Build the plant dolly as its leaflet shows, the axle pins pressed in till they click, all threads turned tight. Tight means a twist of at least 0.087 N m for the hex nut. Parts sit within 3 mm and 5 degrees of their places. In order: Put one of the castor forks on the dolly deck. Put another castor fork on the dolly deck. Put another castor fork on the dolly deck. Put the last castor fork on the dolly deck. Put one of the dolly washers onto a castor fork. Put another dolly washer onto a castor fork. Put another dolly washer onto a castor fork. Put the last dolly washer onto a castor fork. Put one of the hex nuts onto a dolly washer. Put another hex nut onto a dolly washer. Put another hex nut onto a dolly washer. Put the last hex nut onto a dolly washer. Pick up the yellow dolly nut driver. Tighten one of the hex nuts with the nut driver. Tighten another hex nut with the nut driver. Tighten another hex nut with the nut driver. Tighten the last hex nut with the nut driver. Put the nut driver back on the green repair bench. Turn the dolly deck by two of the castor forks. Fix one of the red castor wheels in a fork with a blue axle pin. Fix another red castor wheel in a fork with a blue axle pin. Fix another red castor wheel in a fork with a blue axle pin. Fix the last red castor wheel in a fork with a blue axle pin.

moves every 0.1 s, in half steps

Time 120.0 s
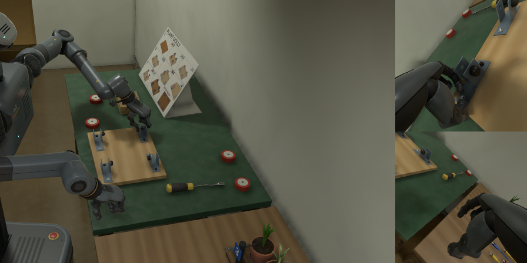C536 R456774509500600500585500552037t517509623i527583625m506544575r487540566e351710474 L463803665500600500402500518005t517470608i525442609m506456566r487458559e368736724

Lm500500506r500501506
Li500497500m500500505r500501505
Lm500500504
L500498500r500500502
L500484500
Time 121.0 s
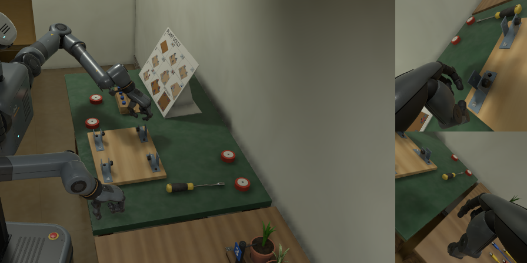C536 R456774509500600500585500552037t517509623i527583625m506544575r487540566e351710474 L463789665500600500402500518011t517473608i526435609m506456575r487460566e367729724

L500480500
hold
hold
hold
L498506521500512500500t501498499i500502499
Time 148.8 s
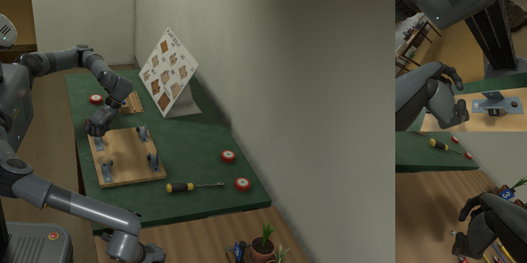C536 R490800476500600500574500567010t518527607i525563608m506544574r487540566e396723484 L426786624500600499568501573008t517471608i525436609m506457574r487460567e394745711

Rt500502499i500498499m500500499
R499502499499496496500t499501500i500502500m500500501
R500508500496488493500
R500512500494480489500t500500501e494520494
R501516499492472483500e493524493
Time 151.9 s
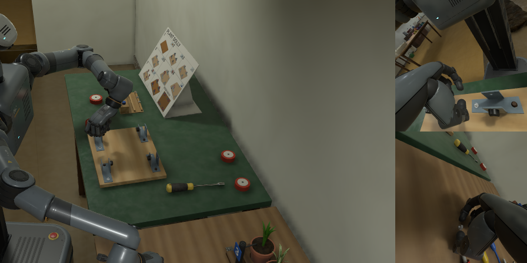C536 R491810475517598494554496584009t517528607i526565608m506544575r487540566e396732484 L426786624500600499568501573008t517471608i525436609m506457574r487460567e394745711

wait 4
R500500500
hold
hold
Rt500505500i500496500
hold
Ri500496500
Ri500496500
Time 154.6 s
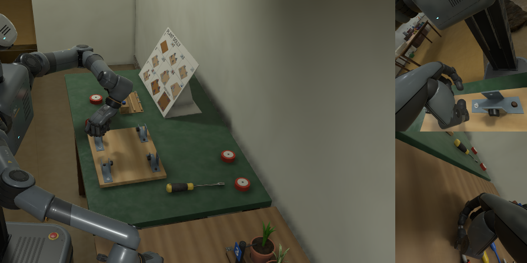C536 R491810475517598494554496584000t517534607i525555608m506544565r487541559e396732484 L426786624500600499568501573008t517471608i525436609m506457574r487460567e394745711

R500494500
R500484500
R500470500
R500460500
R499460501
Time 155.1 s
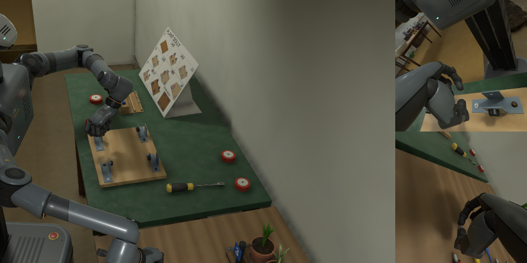C536 R491803475517598494554496584000t517534607i525555609m506544565r487541559e395730483 L426786624500600499568501573008t517471608i525436609m506457574r487460567e394745711

R500468500
hold
hold
R500500500
hold
R500498503503504503500
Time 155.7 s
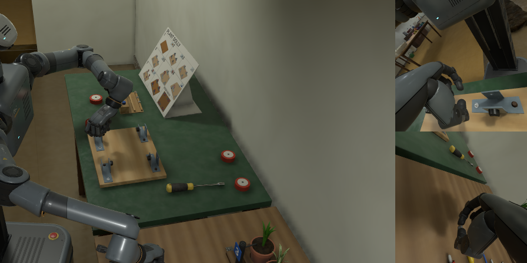C536 R491800475517598494554496584000t517534607i525555609m506544565r487541559e394728482 L426786624500600499568501573008t517471608i525436609m506457574r487460567e394745711

R501500507510512507500
R501502513515520510500
R501504518521526513500
R500504523523528514500
R501504521524530516500
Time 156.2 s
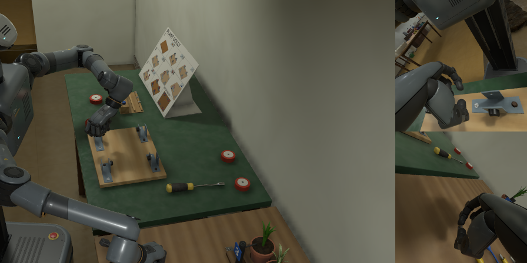C536 R491801479507600507569490571000t517534607i525555609m506544565r487541559e394729483 L426786624500600499568501573008t517471608i525436609m506457574r487460567e394745711

R500502520524530516500e493510496
R500504520524530516500e493514493
R500504520525530514500
R500504520525530514500
R500504520523530514500e486508491
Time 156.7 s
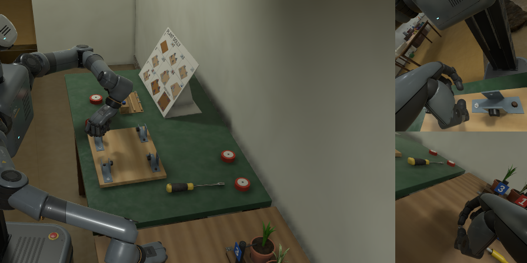C536 R491802485498596527587488549000t517534607i525555609m506544565r487541559e393731482 L426786624500600499568501573008t517471608i525436609m506457574r487460567e394745711

R500504520523530514500
R498504518524530516500
R497504520524530516500e486504491
R498506521524530516500e487506490
R498510521524530516500e486508491
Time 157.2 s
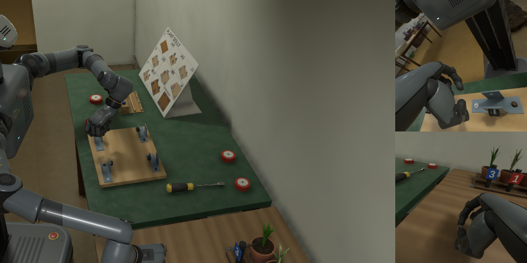C536 R491803492496586550598495517000t517534607i525555609m506544565r487541559e389732479 L426786624500600499568501573008t517471608i525436609m506457574r487460567e394745711

R498518516520524511500e490512496
R499532510511514506500e496520499
R501530504504506501500
hold
hold
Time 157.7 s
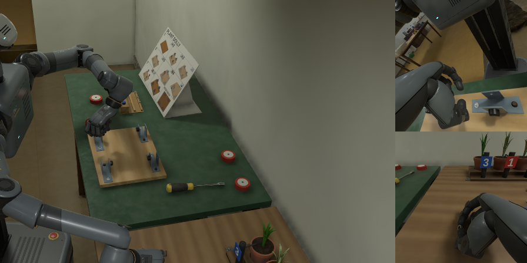C536 R491809495498581559600500504000t517534607i525555609m506544565r487541559e388736479 L426786624500600499568500573008t517471608i525436609m506457574r487460567e394745711

R499498501499500501500
hold
hold
hold
R499502499
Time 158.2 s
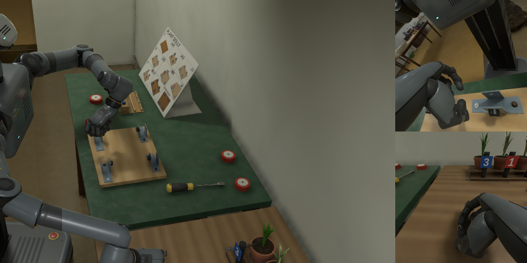C536 R491808495497581559600500504000t517534607i525555609m506544565r487541559e388736479 L426786624500600499568501573008t517471608i525436609m506457574r487460567e394745711

R500504500
R500506500
R500506500i500496498m500501500r500501499e496514499
R500506500
R500506500
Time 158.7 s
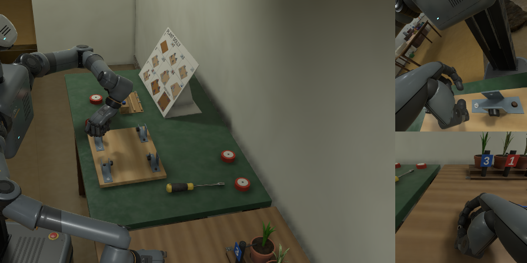C536 R491810495497581558600500504000t517534607i525555609m506545565r487542558e388738479 L426786624500600499568501573008t517471608i525436609m506457574r487460567e394745711

R500500500 L500500500
Ri500497498
Rr500500501
Rm500500501
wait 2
Rt500502500i500498499
Rt500501500i500499500
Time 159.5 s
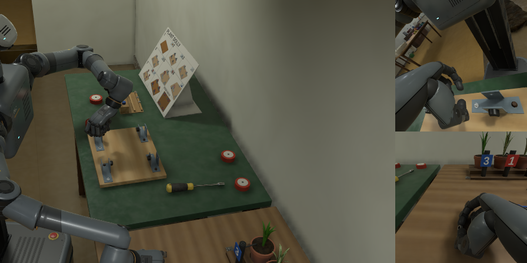C536 R491810495497581558600500504000t517534607i525555609m506545566r487542559e388738479 L426786624500600499568501573008t517471608i525436609m506457574r487460567e394745711

Rt500499500i500501500
Rt500498500i500502500
Rt500497500i500502500
Rt500497500i500503500
Rt500495500i501507500m500500501r500499502
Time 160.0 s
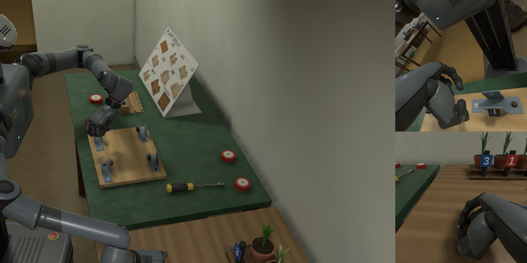C536 R491810495497581558600500504002t517532607i525557609m506545566r487542559e388738479 L426786624500600499568501573008t517471608i525436609m506457574r487460567e394745711

Rm500499505r500498504
Rt500499500m500499506r500498505
Rm500500505r500498506
Rm500500504r500500505
Rr500500505
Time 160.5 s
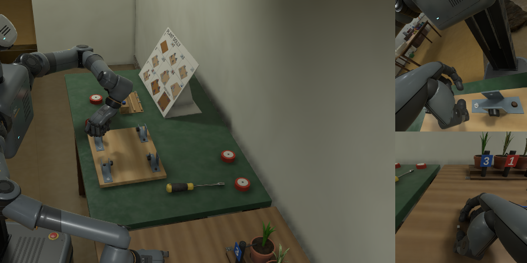C536 R491810495497581558600500504008t517529607i525564609m506544573r487539566e388738479 L426786624500600499568501573008t517471608i525436609m506457574r487460567e394745711

R500498500500500500500r500501505
R500484500494500500500r500501504
R499472501482500498500
R499472504462500498500r500500498
R499478504445500498500r500500497
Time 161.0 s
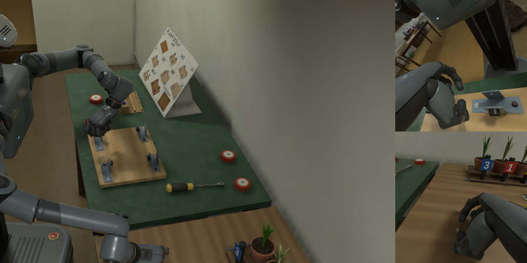C536 R491806494498589546600500504008t517529607i525564609m506544574r487540570e385731478 L426786624500600500568501573008t517471608i525436609m506457574r487460567e394745711

R500482506441500497500r500500497
R501486507446500497500e493462501
R500490506458500497500r500500499e500476503
R500492503469500497500
R501496501482500498500
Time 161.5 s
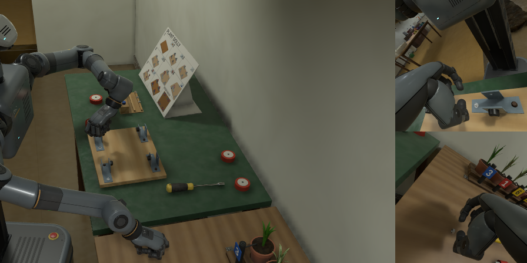C536 R491803494500600504600500504008t517529607i525564609m506544574r487540567e383722478 L426786624500600499568501573008t517471608i525436609m506457574r487460567e394745711

hold
hold
hold
R492510486
R485518476
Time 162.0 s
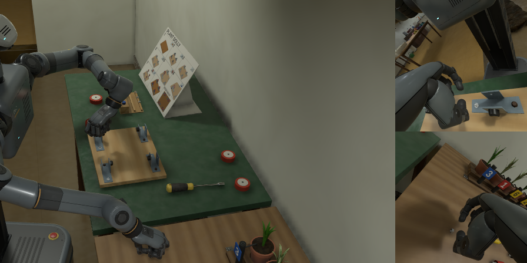C536 R490803493500600501600500504008t517529607i525564609m506544574r487540567e383722477 L426786624500600499568501573008t517471608i525436609m506457574r487460567e394745711

R485520476
R490518484
R496518493
R500516500
R499512501
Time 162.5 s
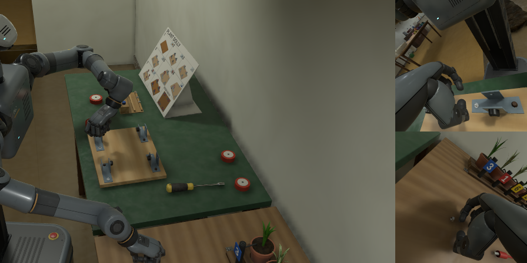C536 R488808490500600501600500504008t517529607i525564609m506544574r487540567e382724477 L426786624500600499568501573008t517471608i525436609m506457574r487460567e394745711

R497508503
R497504506
R497502506
R497500506
R497500506
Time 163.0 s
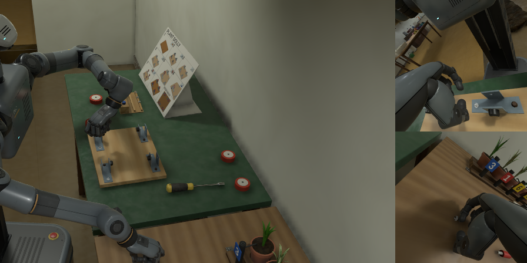C536 R487810491500600501600500504008t517529607i525564609m506544574r487540567e382724477 L426786624500600499568501573008t517471608i525436609m506457574r487460567e394745711

R497498506
R499498504
R499498504
R497498506
R497498506
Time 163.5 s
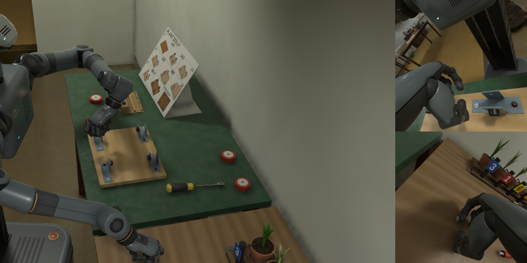C536 R487809492500600501600500504008t517529607i525564609m506544574r487540567e382724477 L426786624500600499568501573008t517471608i525436609m506457574r487460567e394745711

R499498504
R499492504
R499486504
R501482507
R508482511
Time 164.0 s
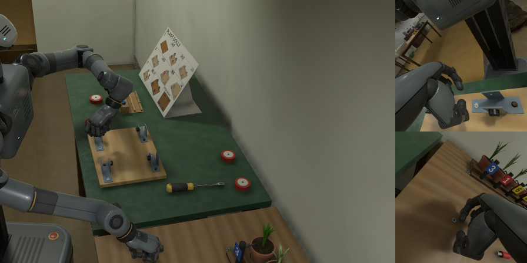C536 R487807493500600501600500504008t517529607i525564609m506544574r487540567e381723477 L426786624500600499568501573008t517471608i525436609m506457574r487460567e394745711

R515486518
R518492521
R513496516
hold
hold
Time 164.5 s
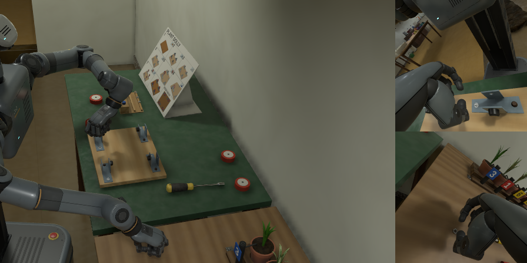C536 R490805497500600501600500504008t517529607i525564609m506544574r487540567e384723477 L426786624500600499568501573008t517471608i525436609m506457574r487460567e394745711

hold
R500500500499492499500
R500502500499480499500
R500502500500468500500
R500504503500460500500
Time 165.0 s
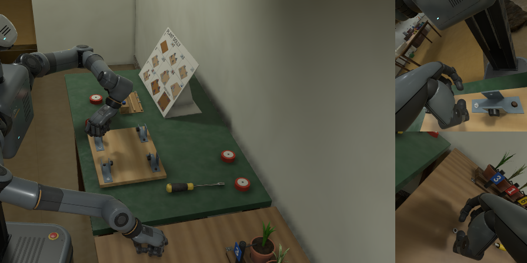C536 R490805497500600500598499518008t517529607i525564609m506544574r487540567e384723478 L426786624500600499568501573008t517471608i525436609m506457574r487460567e394745711

R500506503499454501500
R501504501499448501500
R500504503500448500500
R499506504500454500500
R500512503500466500500
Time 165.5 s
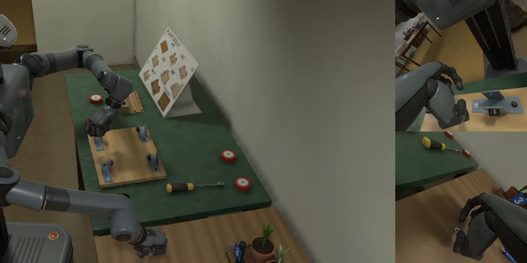C536 R490806498500600500581500558008t517529607i525564609m506544574r487540567e389727480 L426786624500600499568500573008t517471608i525436609m506457574r487460567e394745711

R501518501500478500500
R500518500500488500500
R499514501
R499508499
hold
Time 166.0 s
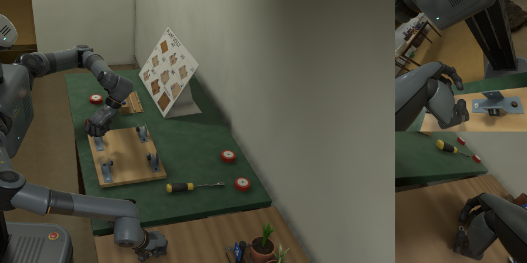C536 R490810498500600500575500567008t517529607i525564609m506544574r487540567e391731481 L426786624500600499568500573008t517471608i525436609m506457574r487460567e394745711

hold
hold
hold
R500502500
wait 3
Rt500504500i500495500
hold
R500504500i499495500
Rt500502500i500495500
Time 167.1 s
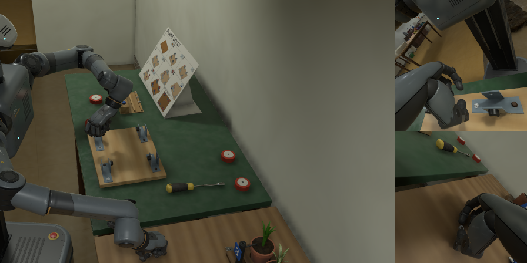C536 R490810498500600500575500566002t517533607i525559608m506544574r487540567e391731481 L426786624500600499568501573008t517471608i525436609m506457574r487460567e394745711

R500502500
Rt500502501i500496501
Rt500498500i500500501
Rt500501499i500499499m500500499r500500499
Rt501503499i500498498m500500497r500500497
Rt501503499
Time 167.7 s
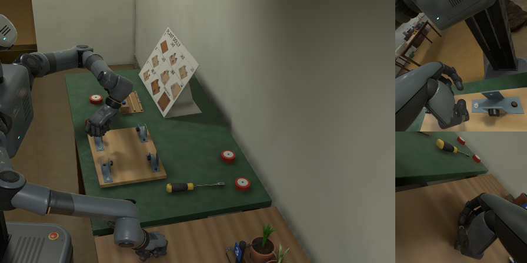C536 R490810498500600500575500566000t517534607i525555608m506544573r487540566e391731481 L426786624500600499568501573008t517471608i525436609m506457574r487460567e394745711

Rt501503500i500496499m500500497r500500497
Rm500500497r500500497
Rt500503499m500500497r500500497
Rm500500497r500500497
hold
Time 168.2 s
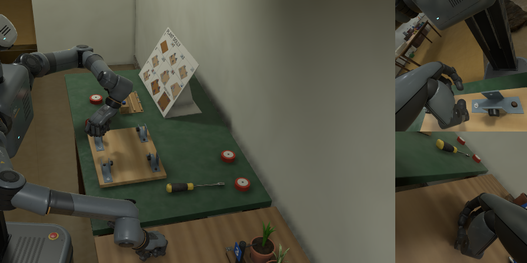C536 R490810498500600500575500566000t517534607i525555609m506544568r487540561e391731481 L426786624500600499568501573008t517471608i525436609m506457574r487460567e394745711

R500496500
R499490499m500500499r500501499
R500480500t501504499i500496498
R500466500t501505499i500495497m500501498r500501499
R500456500
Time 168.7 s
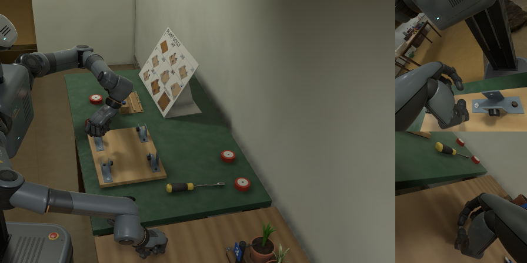C536 R490806498500600500575500566000t517534607i525555609m506544566r487541559e390729480 L426786624500600499568501573008t517471608i525436609m506457574r487460567e394745711

R500454500m500501498r500501498
R499466501
hold
hold
R500500500
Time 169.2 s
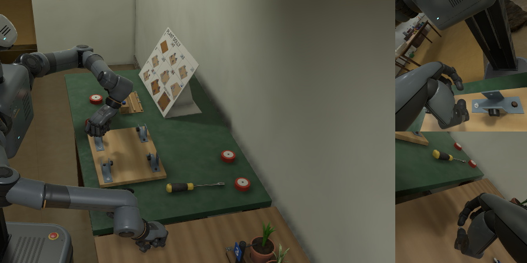C536 R490799498500600500575500566000t517534608i525554609m506545564r486542557e389727480 L426786624500600499568501573008t517471608i525436609m506457574r487460567e394745711

hold
R500492500
R500480500
R500472500
R500472500
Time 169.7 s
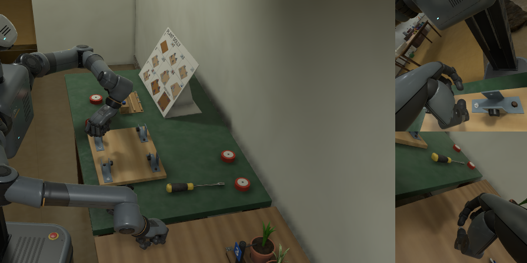C536 R490796498500600500575500566000t517534608i525554609m506545564r486542557e388726479 L426786624500600499568501573008t517471608i525436609m506457574r487460567e394745711

R500478500
hold
hold
hold
R500496500 L500496500
R499486501e500482500 L500488500e500488500
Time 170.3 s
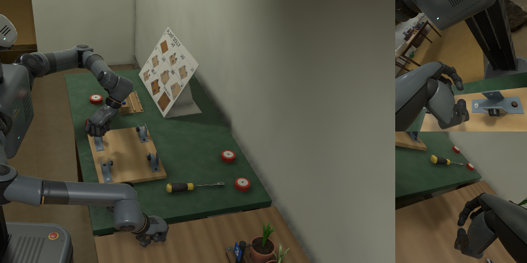C536 R490793498500600500575500566000t517534608i525554609m506545564r486542557e388725479 L426785624500600499568501573008t517471608i525436609m506457574r487460567e394745711

R499472501e500466500 L500474500e500472500
R500460500e500456500 L499460501e500458500
R499452499e500454500 L499452501e500454500
R499444499e497450500 L500442500e500450500
R500446500e497452500 L500446500e501452499
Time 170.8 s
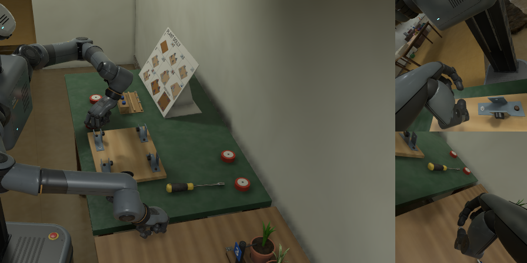C536 R490781498500600500575500566000t517534608i525554609m506545564r486542557e388713479 L426774624500600499568501573008t517471608i525436609m506457574r487460567e394734711

R499452501e500454500 L500452500e500454500
R500458500e500456500 L500456500e500456500
R500456500e500456500 L500456500e500454500
R500454500e500454500 L500454500e500454500
R500452500e500454500 L500454500e500454500
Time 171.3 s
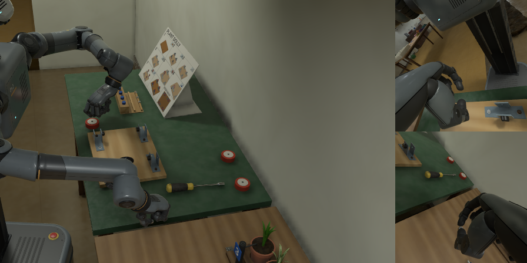C536 R490770498500600500575500566000t517534608i525554609m506545564r486542557e387701479 L426762624500600499568501573008t517471608i525436609m506457574r487460567e394722711

R500456500t502506497i500496498m500500499r500501499e500456500 L497456500e500456500
R500460500e500458500 L497460500e500458500
R500468500e501460501 L500470500e499462501
R500482500e501472501 L500482500e500474500
hold
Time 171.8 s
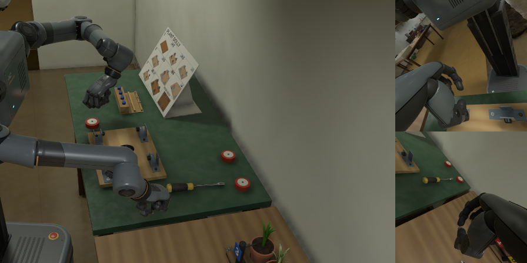C536 R490759498500600500575500566000t517534608i525554609m506545564r486543556e388690480 L426752624500600499568500573008t517471608i525436609m506457574r487460567e394711711

hold
hold
hold
hold
R489506520 L507504518500486500500
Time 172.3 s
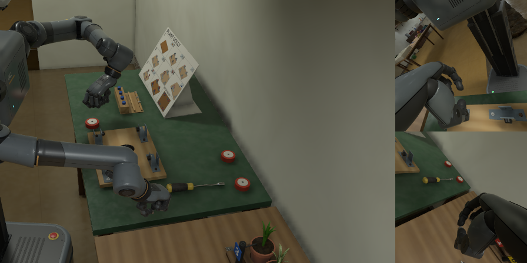C536 R490760498500600500575500566000t517534608i525554609m506545564r486543556e388690480 L426752624500600499568501573008t517471608i525436609m506457574r487460567e394711711

R477516539500502500500 L514512540500472500500
R463526562 L519520565500454500500
R453532580500502500500 L526522584500440500500
R446540590500502500500 L530526594500432500500
R444544594500504500500 L533528596499428499500
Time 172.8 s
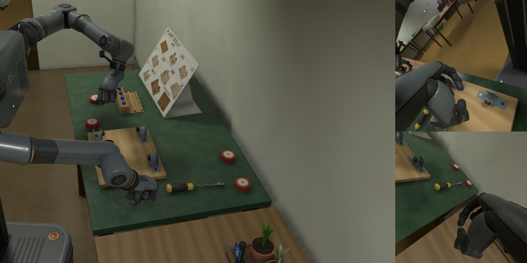C536 R478768518500600500576500565000t517534608i525554609m506545564r486543556e382689477 L433758644500600499522501597008t517471608i525436609m506457574r487460567e376704722

R443546596 L535530598500426497500
R443544596500502500500 L535528598501426499500e428428512
R443544596500504500500 L535528598500426500500
R443544599 L535528598500426500500
R444546597 L533530599501426499500
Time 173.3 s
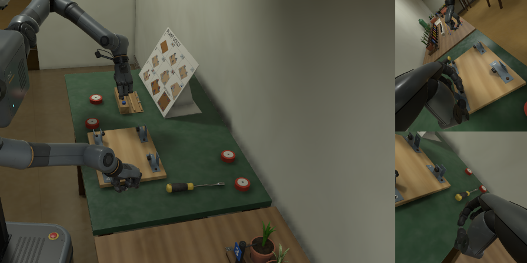C536 R463780544500600500578501563000t517534608i525554609m506545564r486543556e382693477 L443766671500600499454500589008t517471608i525436609m506457574r487460567e358688725

R446544596501502499500 L535530598501428499500
R446544596501504499500 L532528589500432500500
R446544596 L529524581500438500500
R447540592500504500500 L522518562501452499500
R453536580e527562524 L514512540500468497500
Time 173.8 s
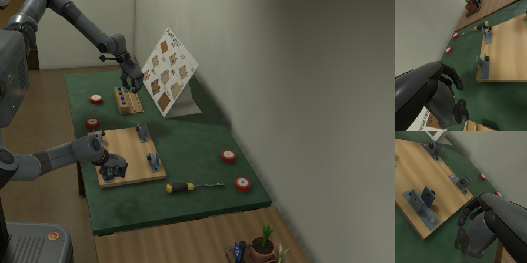C536 R448792570500600500580500561000t517534608i525555609m506545564r486543556e388711480 L450773692500600500414500551008t517471608i525436609m506457574r487460567e353683724

R464528561 L506508520500484500500
R477518539501500499500
R489510520 L501500499501500499500
hold
hold
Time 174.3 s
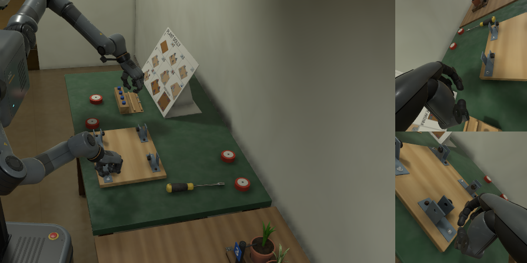C536 R444795577500600500580500560000t517534608i525554609m506545564r486543556e391719483 L451773694500600500412500547008t517471608i525436609m506457574r487460567e353683724

hold
R496510504
R493522510
R494526508
R496522504
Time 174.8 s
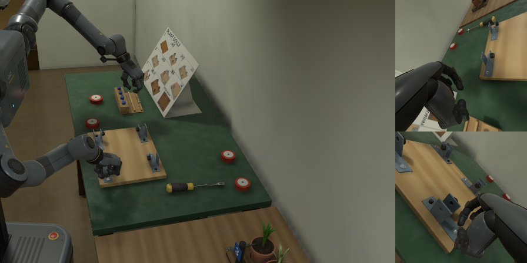C536 R443800579500600500580500560000t517534608i525555609m506545564r486543556e391722484 L451773694500600500412500547008t517471608i525436609m506457574r487460567e353683724

R497512503
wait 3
R500500500
R500502500
R500504500
R499504501
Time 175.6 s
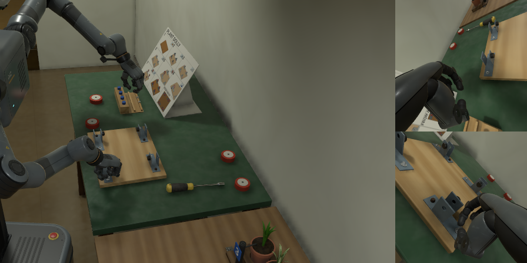C536 R443801579500600500580500560000t517534608i525555609m506545564r486543556e391723485 L451773694500600500412500547008t517471608i525436609m506457574r487460567e353683724

R499504501
hold
R500502500
hold
R500502500500508500500
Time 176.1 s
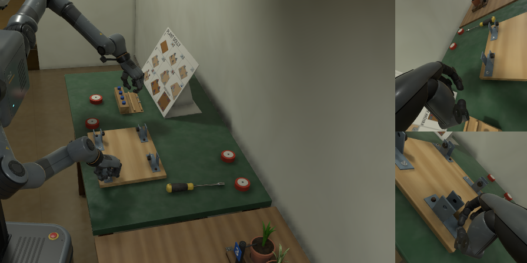C536 R442802579500600500580500560000t517534608i525554609m506545564r486543556e391724485 L451773694500600500412500547008t517471608i525436609m506457574r487460567e353683724

R500502500500522500500
R500500500500532500500
R500500500500536500500
R500502500500536500500
R500502500500534500500
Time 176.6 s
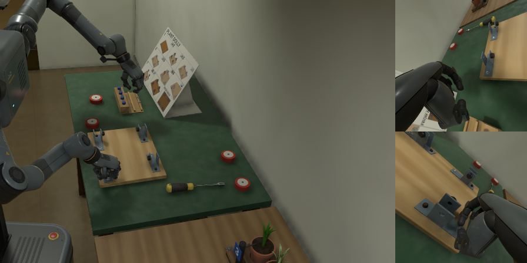C536 R442802579500600501593500537000t517534608i525554609m506545564r486543556e389731487 L451773694500600500412500547008t517471608i525436609m506457574r487460567e353683724

R499502499500534500500
R499500499500536500500
R499502499500536500500
R499502499500536500500
R499502499499534501500
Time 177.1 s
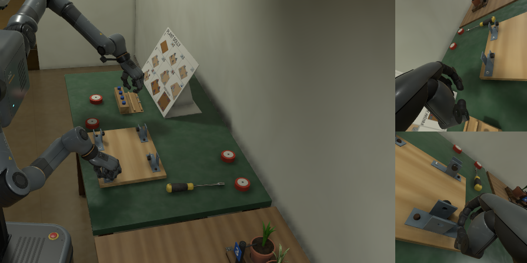C536 R442802579500600501600500502000t517535607i525555609m506545564r486543556e388739492 L451773694500600500412500547008t517471608i525436609m506457574r487460567e353683724

R499502499499534501500
R499502499500528500500
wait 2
R500500500t501504498i500496498
Rt500501499i500499499
Rt500499500i500501500
Rt500498500i500502500
Rt500497500i500503500
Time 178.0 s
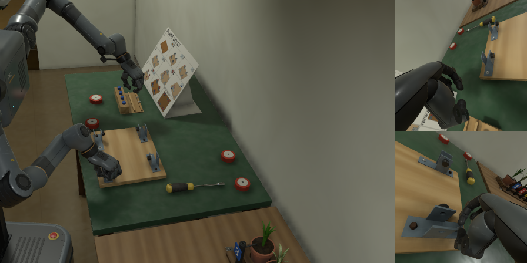C536 R442802579500600500599500487000t517534607i525556609m506545564r486543556e389744496 L451773694500600500412500547008t517471608i525436609m506457574r487460567e353683724

Rt500494500i501508500m500499504r500498504
Rm500500506r500499505
Rt500498500m500500506r500499505
R500496500m500500506r500499505
R500484500m500499505r500499505
